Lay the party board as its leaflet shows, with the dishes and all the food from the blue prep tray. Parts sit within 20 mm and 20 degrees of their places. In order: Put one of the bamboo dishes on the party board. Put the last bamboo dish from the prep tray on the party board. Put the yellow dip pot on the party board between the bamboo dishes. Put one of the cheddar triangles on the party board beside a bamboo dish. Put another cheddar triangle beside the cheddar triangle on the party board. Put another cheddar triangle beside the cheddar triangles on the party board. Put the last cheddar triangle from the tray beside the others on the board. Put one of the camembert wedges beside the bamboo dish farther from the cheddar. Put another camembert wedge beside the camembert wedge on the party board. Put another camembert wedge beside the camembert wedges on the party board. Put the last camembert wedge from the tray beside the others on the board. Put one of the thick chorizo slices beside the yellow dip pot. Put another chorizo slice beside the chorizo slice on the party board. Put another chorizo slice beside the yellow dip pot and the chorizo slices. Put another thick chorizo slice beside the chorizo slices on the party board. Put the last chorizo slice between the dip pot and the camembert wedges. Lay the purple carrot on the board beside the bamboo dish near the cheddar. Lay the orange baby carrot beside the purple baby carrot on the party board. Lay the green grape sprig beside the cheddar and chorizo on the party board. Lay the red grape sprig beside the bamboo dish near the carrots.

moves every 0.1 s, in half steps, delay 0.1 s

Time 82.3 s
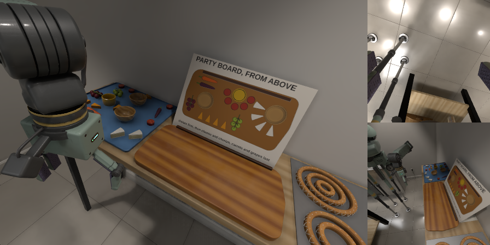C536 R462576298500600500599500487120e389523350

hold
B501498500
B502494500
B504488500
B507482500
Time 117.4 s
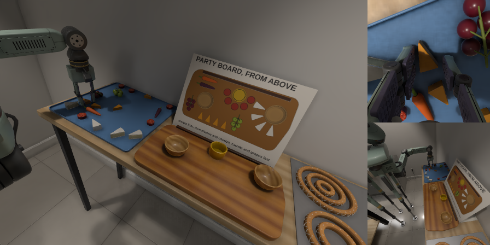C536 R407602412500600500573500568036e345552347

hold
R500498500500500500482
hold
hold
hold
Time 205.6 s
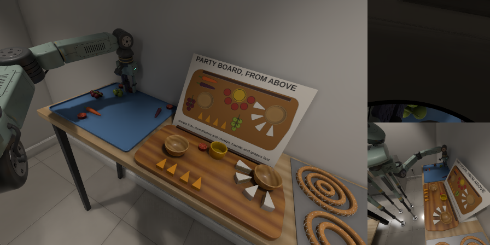C536 R444601452507599514595498469030e381559378

R505442494
R516440479
R531444462
R549460441500502500500
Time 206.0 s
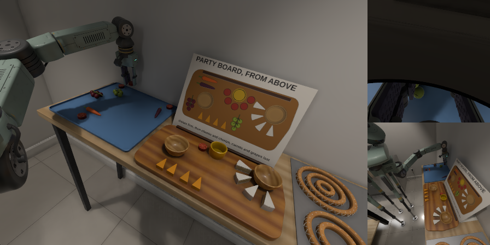C536 R447588449507599514595498469030e383551377

R561478425
R567492419
R568498417498502499500
R568500415
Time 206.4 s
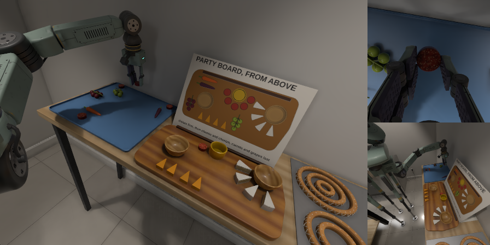C536 R460583432507599515595498468030e384549377

R567502419498502499500
R568502415498504499500
R568500417
R567498419
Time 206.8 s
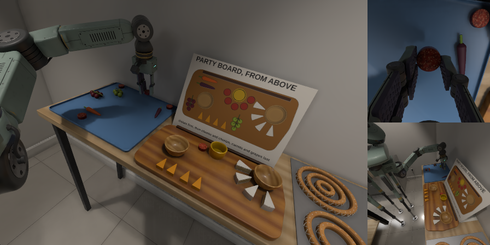C536 R473583416507599514594498467030e387547378

R567500419498502499500
R567500419
R564500420500502500500
R566500416500504500500
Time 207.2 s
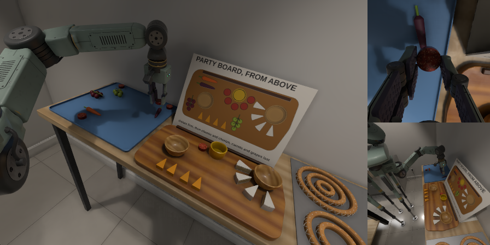C536 R488583398508599514594498466030e396544379

R568500417
R568500417
R567500419498502499500
R568500417
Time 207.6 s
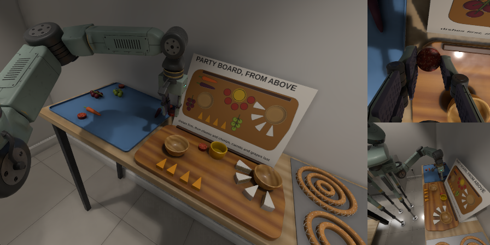C536 R503583380507599514593498464030e410540380

R567500419500502500500
R565500418
R566502416498502499500
R563508421499504497500e581504487
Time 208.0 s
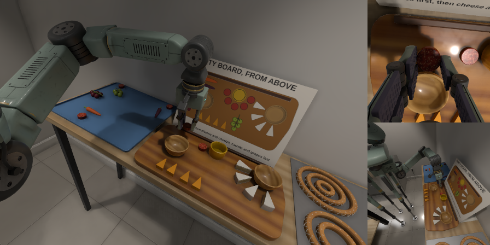C536 R520583359507599514593498463030e432535377

R559516430e582532494
R544532448e564540499
R526544468
R511548485
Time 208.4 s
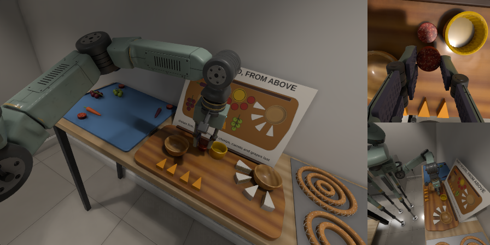C536 R531589346508599513592498461030e446541377

R502546496
R499530502
R499516502
R500506500
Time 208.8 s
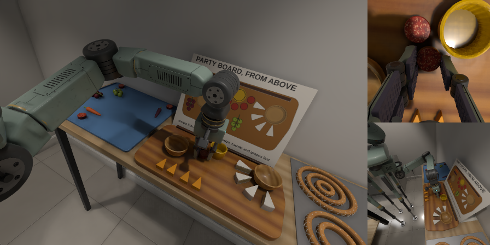C536 R532596345509599513592497461030e446544378

hold
hold
R500500500500500500514
R500500500500500500506
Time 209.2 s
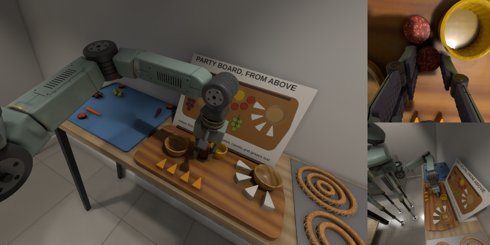C536 R532597345509599513592497461031e446545378

hold
hold
R500496500
R500490500
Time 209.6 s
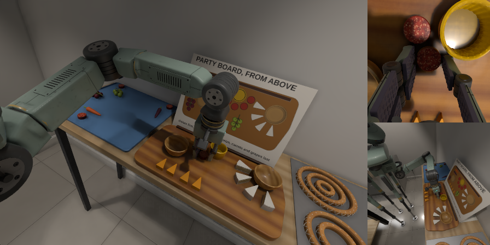C536 R532597345509599513592497461036e446545378

R500476500
R500458500
R495450506
R486456516
